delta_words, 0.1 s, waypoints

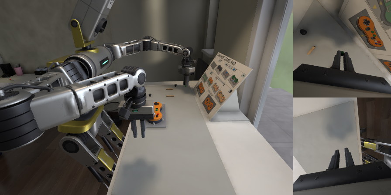R -49 348 440, 0 100 0, -100 0 9, 17. L 241 387 994, 0 100 0, 46 0 -89, 11. Base. Camera 470, -3 43 90, 100 7 0

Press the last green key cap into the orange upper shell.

R right 0 tipaway 0 L left 104 up 15 near 120 ccw 13 close 10 B501500500
